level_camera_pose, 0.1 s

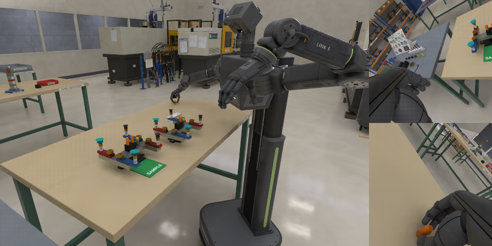R -75 498 1785, 0 100 -1, -99 0 12, 17, tips 13 24 105, 20 52 105, 5 53 105, -8 34 56, -18 33 50. L 148 171 605, 0 100 0, 97 0 24, 81, tips 13 10 103, 18 -89 104, 3 -89 105, -11 -90 102, -24 -88 86. Base. Camera 521, 0 36 93, 100 0 0
R481625696500600499401500512017t500500500i500500500m500500500r500500500l500500500 L537543401500600500597500524081t500500500i500500500m500500500r500500500l500500500 B500500500

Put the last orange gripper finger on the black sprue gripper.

R481625696500600499401500512008t500505500i500495500m500495500
